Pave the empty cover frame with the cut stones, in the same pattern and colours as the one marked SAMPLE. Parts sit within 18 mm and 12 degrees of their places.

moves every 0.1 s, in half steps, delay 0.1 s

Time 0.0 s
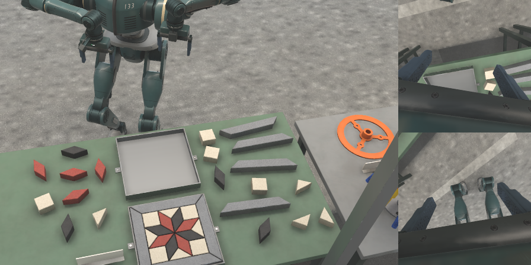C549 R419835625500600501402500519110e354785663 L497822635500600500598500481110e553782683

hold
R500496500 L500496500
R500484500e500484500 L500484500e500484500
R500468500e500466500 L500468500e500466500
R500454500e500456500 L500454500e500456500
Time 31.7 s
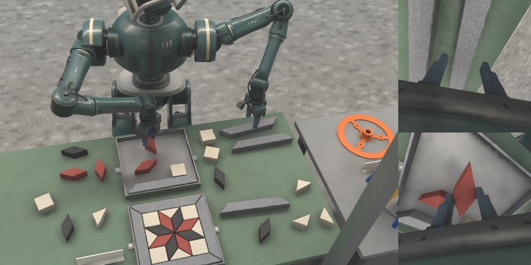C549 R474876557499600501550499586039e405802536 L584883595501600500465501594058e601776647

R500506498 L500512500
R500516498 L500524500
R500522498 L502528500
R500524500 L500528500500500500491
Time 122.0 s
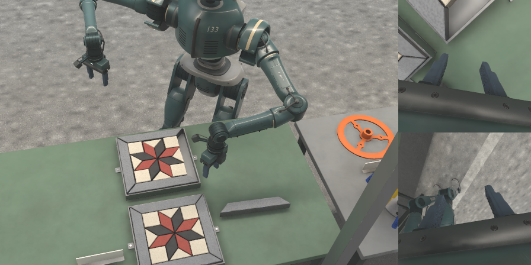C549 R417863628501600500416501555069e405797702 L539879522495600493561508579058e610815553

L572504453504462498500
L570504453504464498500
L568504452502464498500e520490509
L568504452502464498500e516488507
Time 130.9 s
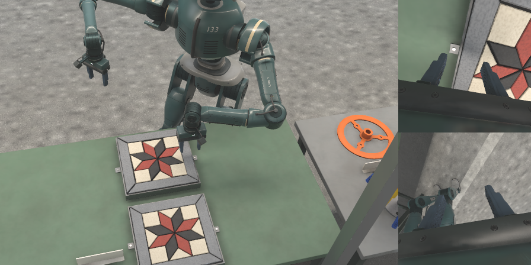C549 R417863628501600501416501555069e405797702 L518879550500600499403500475061e592824550

L586468489
L595472487502500498500
L599476488
L600476490
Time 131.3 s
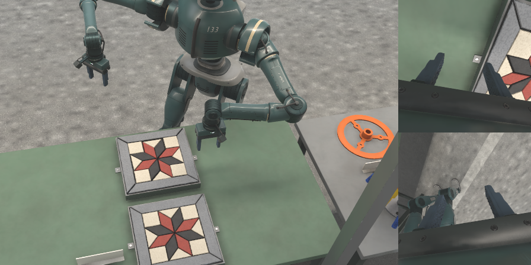C549 R417863628501600501416501555069e405797702 L537872548501600499403500475070e609818553

L600474490
L599474488
L593476487
L588478489
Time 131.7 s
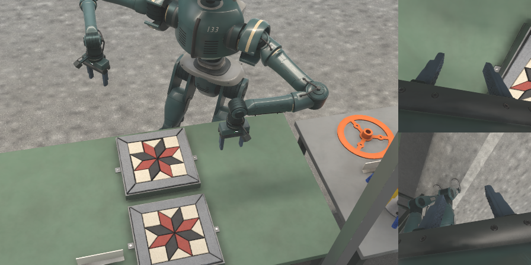C549 R417863628501600501416501555069e405797702 L559867545501600499403500475070e629809564

L572482493
L554486494
L536492495
L522496497
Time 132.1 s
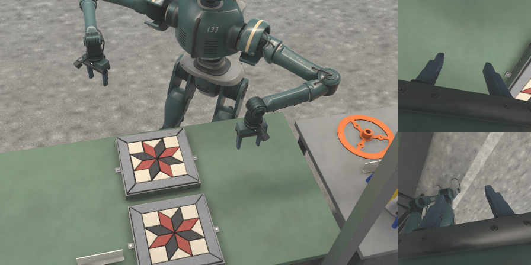C549 R417863628501600501416501555069e405797702 L574863544501600499403500475070e641802575

L508498498
hold
hold
hold
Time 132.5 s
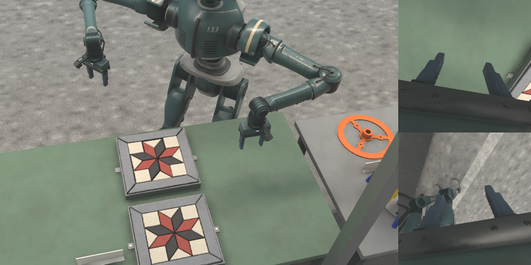C549 R417863628501600501416501555069e405797702 L576862544501600500403500475070e642801577

hold
hold
hold
hold
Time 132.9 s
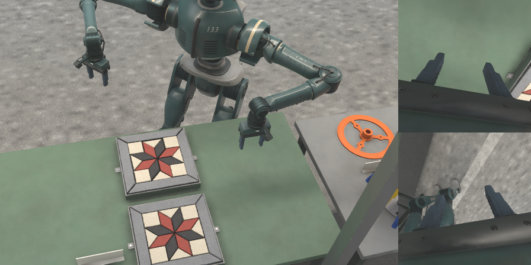C549 R417863628501600501416501555069e405797702 L576862544501600499403501475070e642801577

hold
hold
hold
hold
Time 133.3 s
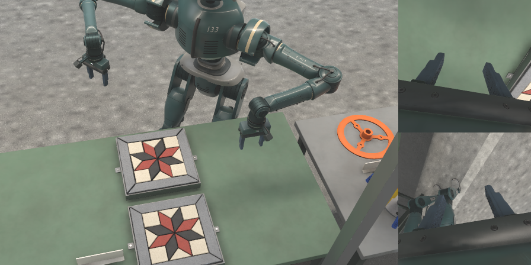C549 R417863628501600501416501555069e405797702 L576862544501600499403501475070e642801577

done
